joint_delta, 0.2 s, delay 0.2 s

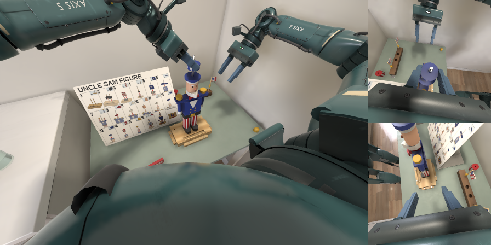R joints 106 78 -105 79 -53 89 -86, 440 -430 284, 4 56 -83, 100 -7 1, 59. L joints 108 -7 -97 64 -44 52 -38, 432 -251 381, -12 -69 -71, -99 17 0, 39. Torso joints 393. Base. Head -29 52. Camera 96 -36 574, 54 -30 -78, -48 -88 0

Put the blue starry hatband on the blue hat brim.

L483502471517504465487490 B500500500
